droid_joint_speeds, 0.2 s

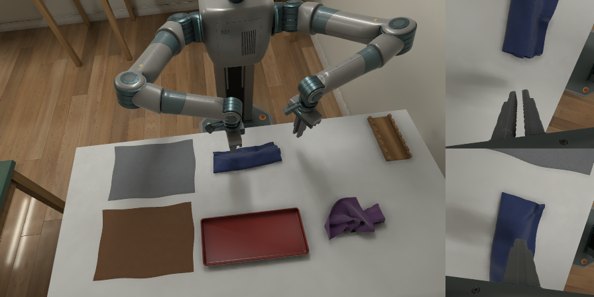R joints 102 27 -103 109 -82 79 -14, 554 -83 936, 0 0 -100, -100 -7 0, 0. L joints 111 41 -110 118 101 -77 11, 525 189 962, 0 0 -100, -89 -46 0, 12. Torso joints 664. Base. Camera 1136 -133 1934, -51 1 -86, 11 99 -6

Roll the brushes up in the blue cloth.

[-0.04, 0.12, -0.04, 0.18, -0.09, -0.04, 0.04, 1.00, -0.21, -0.39, 0.05, -0.07, -0.10, 0.08, -0.21, 0.93, 0.000, 0.000, 0.000, 0.00]
